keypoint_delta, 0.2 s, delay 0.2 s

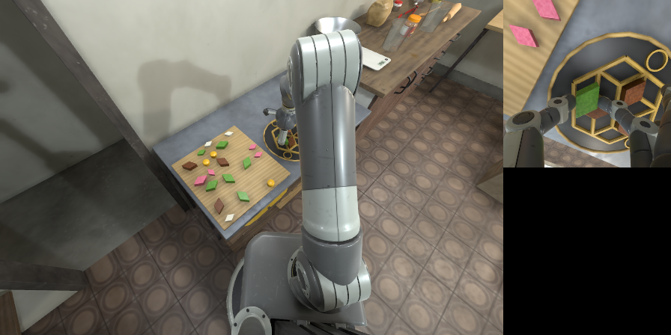R 150 715 624, 1 100 4, 30 -4 95, 31, tips 0 -29 176, 30 113 166, 0 26 178, -30 117 164. Camera 784, 0 84 54, 100 0 0

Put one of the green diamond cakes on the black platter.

R500507498505500516496500488t500503499i500500500m500497500r500501499
